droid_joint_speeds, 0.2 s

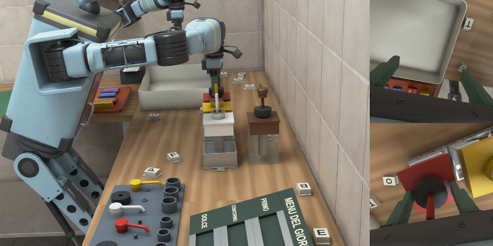R joints 120 11 -93 81 -85 88 -102, 521 -5 173, 0 0 -100, -14 -99 0, 65. L joints 122 78 -72 117 104 -111 41, 383 404 291, 0 0 -100, -2 -100 0, 110. Torso joints 425. Base. Camera 481 -1792 684, -4 94 -33, 100 2 -6

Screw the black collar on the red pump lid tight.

[-0.04, -0.02, 0.07, -0.03, -0.05, 0.09, -2.01, 0.41, 0.00, 0.00, 0.00, 0.00, 0.00, 0.00, 0.00, 0.00, 0.000, 0.000, 0.000, 0.00]
